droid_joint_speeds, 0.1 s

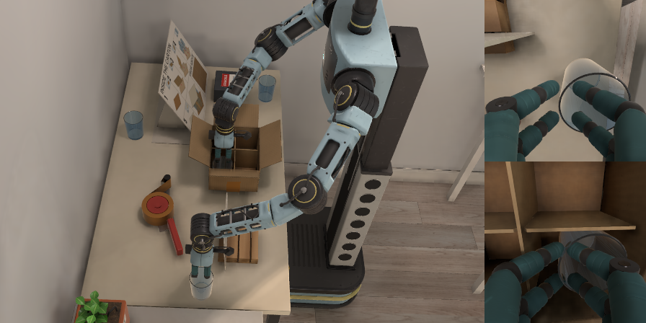R joints 47 5 -81 70 49 -75 -26, 423 43 106, 1 7 -100, -1 100 7, 1, tips 19 -8 130, 19 9 131, -19 10 131, -19 -9 131. L joints 35 53 -50 57 68 -67 -95, 466 481 94, 0 0 -100, 4 100 0, 12, tips 19 15 131, 19 -13 131, -19 -14 131, -19 15 131. Torso joints 858. Base. Camera 411 1319 1609, -3 -64 -77, -100 -2 6

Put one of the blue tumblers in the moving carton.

[0.00, 0.00, 0.00, 0.00, 0.00, 0.00, 0.00, 0.93, 0.001, -0.014, 0.001, 0.000, 0.012, 0.002, 0.000, 0.014, 0.001, 0.000, -0.012, -0.001, 0.00, 0.00, 0.00, 0.00, 0.00, 0.00, 0.00, 0.98, 0.000, -0.016, 0.000, 0.000, 0.021, 0.000, 0.000, 0.018, 0.000, 0.000, -0.014, 0.000, 0.000, 0.000, 0.000, 0.00]
